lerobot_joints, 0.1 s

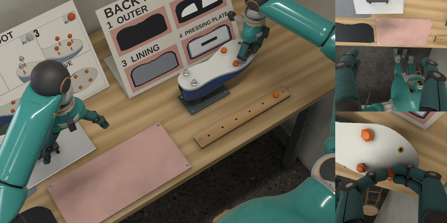R joints 94 75 -51 82 90 -103 94, 569 -360 137, 0 0 -100, 42 -91 0, 7, tips 0 -14 129, 12 11 131, -12 10 132. L joints 137 74 -69 93 -61 116 -32, 455 223 358, 0 0 -100, 0 -100 0, 126, tips 0 75 145, 12 -74 147, -12 -74 147. Torso joints 392. Base. Camera -151 303 1386, 46 -24 -85, -52 -86 -4
{"right_j1.pos": 94.5, "right_j2.pos": 74.9, "right_j3.pos": -50.8, "right_j4.pos": 81.8, "right_j5.pos": 90.0, "right_j6.pos": -102.6, "right_j7.pos": 94.2, "right_grip.pos": 6, "right_thumb_x.pos": 0.0, "right_thumb_y.pos": -13.8, "right_thumb_z.pos": 129.5, "right_index_x.pos": 11.5, "right_index_y.pos": 10.9, "right_index_z.pos": 130.9, "right_middle_x.pos": -11.5, "right_middle_y.pos": 9.9, "right_middle_z.pos": 131.5, "left_j1.pos": 137.4, "left_j2.pos": 74.2, "left_j3.pos": -69.2, "left_j4.pos": 92.8, "left_j5.pos": -61.2, "left_j6.pos": 115.6, "left_j7.pos": -32.4, "left_grip.pos": 100, "left_thumb_x.pos": 0.0, "left_thumb_y.pos": 75.1, "left_thumb_z.pos": 145.4, "left_index_x.pos": 11.5, "left_index_y.pos": -74.1, "left_index_z.pos": 146.5, "left_middle_x.pos": -11.5, "left_middle_y.pos": -74.1, "left_middle_z.pos": 146.5, "t1.pos": 392.3, "forward.pos": 0.0, "left.pos": 0.0, "turn_left.pos": 0.0}

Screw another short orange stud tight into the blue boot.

{"right_j1.pos": 94.2, "right_j2.pos": 74.6, "right_j3.pos": -51.1, "right_j4.pos": 81.4, "right_j5.pos": 89.9, "right_j6.pos": -102.2, "right_j7.pos": 121.6, "right_grip.pos": 0, "right_thumb_x.pos": 0.0, "right_thumb_y.pos": -9.1, "right_thumb_z.pos": 127.1, "right_index_x.pos": 11.5, "right_index_y.pos": 6.2, "right_index_z.pos": 128.8, "right_middle_x.pos": -11.5, "right_middle_y.pos": 4.2, "right_middle_z.pos": 128.0, "left_j1.pos": 137.0, "left_j2.pos": 74.2, "left_j3.pos": -69.3, "left_j4.pos": 93.0, "left_j5.pos": -61.4, "left_j6.pos": 115.3, "left_j7.pos": -32.5, "left_grip.pos": 100, "left_thumb_x.pos": 0.0, "left_thumb_y.pos": 75.1, "left_thumb_z.pos": 145.4, "left_index_x.pos": 11.5, "left_index_y.pos": -74.1, "left_index_z.pos": 146.5, "left_middle_x.pos": -11.5, "left_middle_y.pos": -74.1, "left_middle_z.pos": 146.5, "t1.pos": 394.3, "forward.pos": 0.1, "left.pos": 0.0, "turn_left.pos": 0.0}
